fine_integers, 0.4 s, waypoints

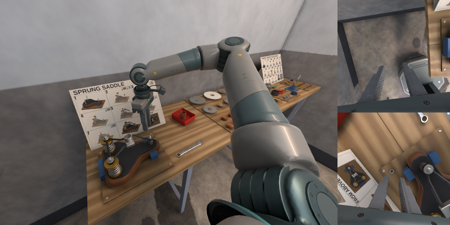R 553 -254 87, 0 0 -100, -62 79 1, 26. L 534 217 184, 0 0 -100, -14 -99 0, 44. Base. Head -38 35. Camera 125 -55 487, 64 -51 -57, -62 -79 0
55266,-25422,8656,10283,-29656,-75,2584,53446,21659,18396,31336,-2161,-65,4427,0,0,0,-6678,6027

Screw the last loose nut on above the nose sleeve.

55133,-26294,3743,15919,-27068,30,2584,53444,21688,18387,31341,-2161,-55,4427,-7,-13,1,-6667,6027
